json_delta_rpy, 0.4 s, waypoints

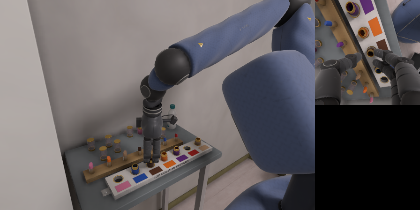R 466 60 75, 18 -4 -98, -94 29 -19, 28, tips 0 -26 177, 15 25 178, -15 25 178. Base. Camera -24 258 469, 85 -39 -37, -41 -91 2

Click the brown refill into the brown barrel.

{"arm": {"position": {"x": 52.8, "y": 17.1, "z": 16.8}, "rotation": {"roll": 1.3, "pitch": 6.7, "yaw": -3.2}, "grip": 0.17, "thumb": {"thumb_x": 0.0, "thumb_y": 0.8, "thumb_z": 0.7}, "index": {"index_x": 0.0, "index_y": -1.0, "index_z": 0.0}, "middle": {"middle_x": 0.0, "middle_y": -2.0, "middle_z": 0.0}}, "base": {"forward": -0.2, "left": 0.0, "turn_left": 0.0}}
